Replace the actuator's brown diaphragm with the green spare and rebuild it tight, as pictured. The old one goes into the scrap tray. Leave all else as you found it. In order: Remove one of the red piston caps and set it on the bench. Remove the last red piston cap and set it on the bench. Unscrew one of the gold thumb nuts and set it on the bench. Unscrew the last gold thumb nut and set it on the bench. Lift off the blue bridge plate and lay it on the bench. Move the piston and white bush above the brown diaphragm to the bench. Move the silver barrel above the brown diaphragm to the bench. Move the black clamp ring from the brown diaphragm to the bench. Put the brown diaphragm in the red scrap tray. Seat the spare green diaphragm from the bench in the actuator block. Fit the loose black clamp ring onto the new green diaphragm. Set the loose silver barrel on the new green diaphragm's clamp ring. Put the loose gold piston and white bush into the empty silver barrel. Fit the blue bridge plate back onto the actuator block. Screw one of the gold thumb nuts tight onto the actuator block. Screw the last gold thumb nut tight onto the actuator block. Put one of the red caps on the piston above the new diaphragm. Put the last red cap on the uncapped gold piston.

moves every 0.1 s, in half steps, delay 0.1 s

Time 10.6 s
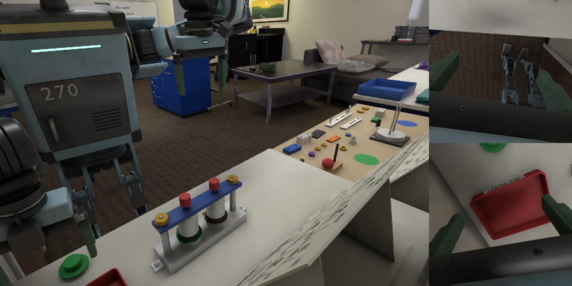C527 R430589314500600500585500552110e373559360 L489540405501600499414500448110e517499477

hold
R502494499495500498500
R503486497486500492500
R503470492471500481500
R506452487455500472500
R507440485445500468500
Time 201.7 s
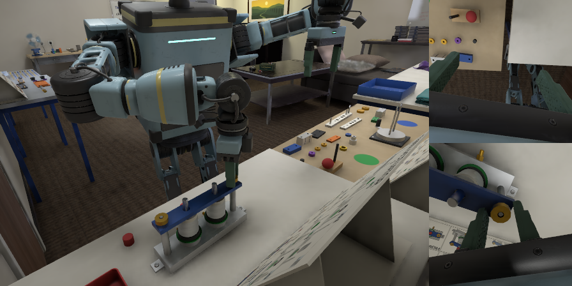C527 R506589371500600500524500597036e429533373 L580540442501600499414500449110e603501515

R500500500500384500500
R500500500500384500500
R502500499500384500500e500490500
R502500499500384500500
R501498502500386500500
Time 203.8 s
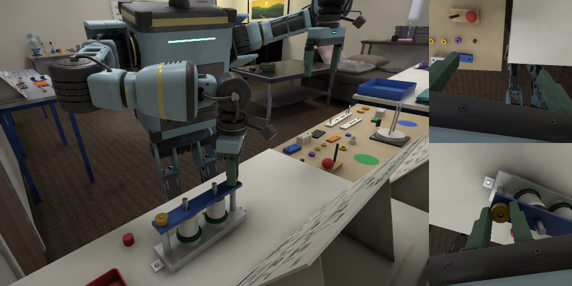C527 R507589371500600500475500403026e429527373 L580540442501600499414500449110e603501515

R500502500500552500500
R500502500500592500500
R500502500500610500500e500502500
R500502500500614500500
R500502500500614500500
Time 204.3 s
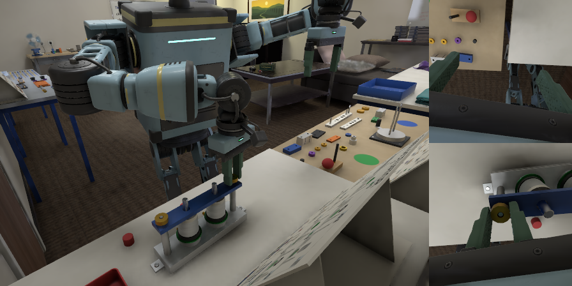C527 R507589371500600500426500433026e429528373 L580540442501600499414500449110e603501515

R501502502500612500500e500504500
R501502502500612500500
R501502502502614499500
R501502502502614499500
R501502502501612502500e503502501
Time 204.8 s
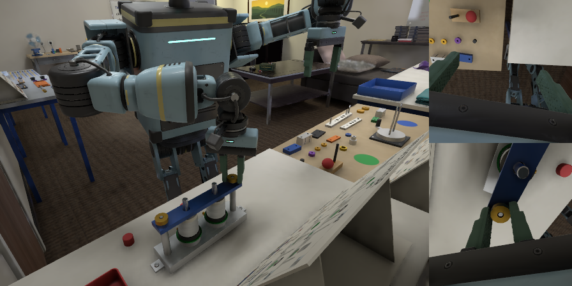C527 R506589371500600499403500523026e429530373 L580540442501600499414500449110e603501515

R501502502500612500500
R503502501502614499500
R503502501502614499500
R503502501500612500500e501504502
R502502499500614500500
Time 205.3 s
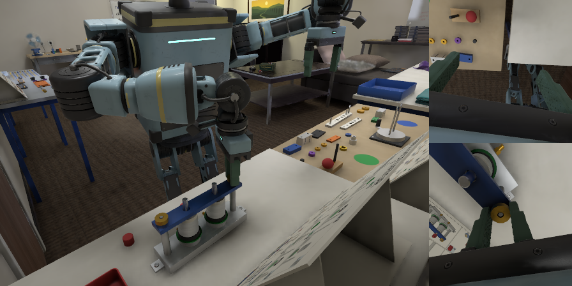C527 R506589372500600500483500599026e429532373 L580540443501600499414500449110e603501515

R502502499500614500500
R502502499500612500500
R502502499500614500500e500506500
R502502499500614500500
R502502499500616500500
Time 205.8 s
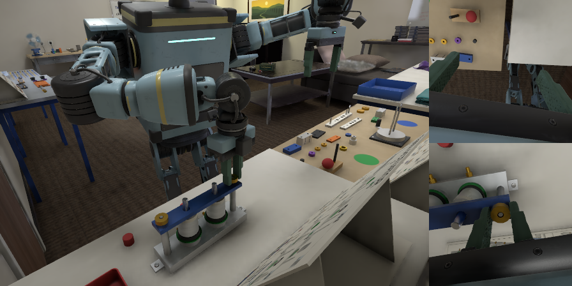C527 R506589372500600500571500570026e429533373 L580540443501600499414500449110e603501515

R502502499500618500500e501508502
R501502497500618500500
R501502497500604500510
R499502498500560500500
R500502500500520500500
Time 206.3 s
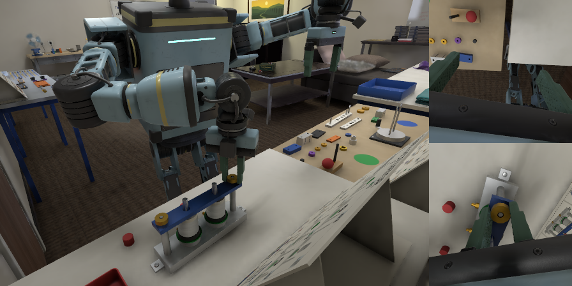C527 R507589372500600500592500462031e429536374 L580540443501600499414500449110e603501515

hold
R500498500500486500500
R500500500500442500500
R500500500500404500500e499486498
R500500500500388500500
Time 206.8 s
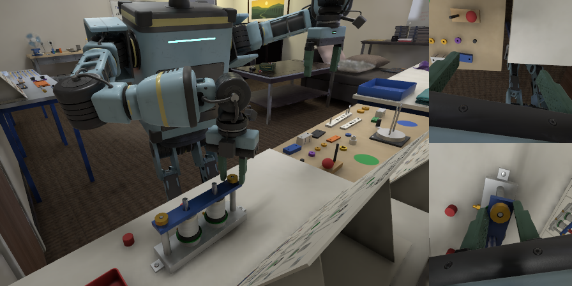C527 R507589372500600500596500471036e429536374 L580540443501600499414500449110e603501515

R500498500502386499500
R500502500500388500500
R499500498500388500500e501488497
R500500500500386500500
R500500500500386500500
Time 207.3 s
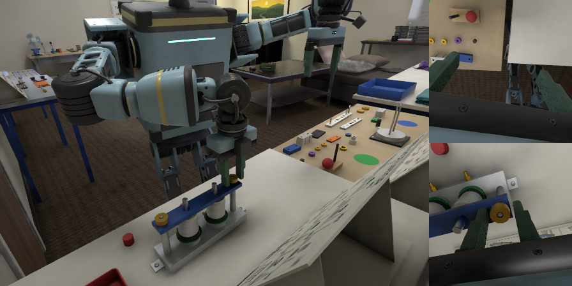C527 R506589372500600500572500569036e429533373 L580540442501600499414500449110e603501515

R500500500500386500500
R500498500500386500500e499488498
R500500500500388500500
R500500500500388500500
R500500500500386500500e500492500
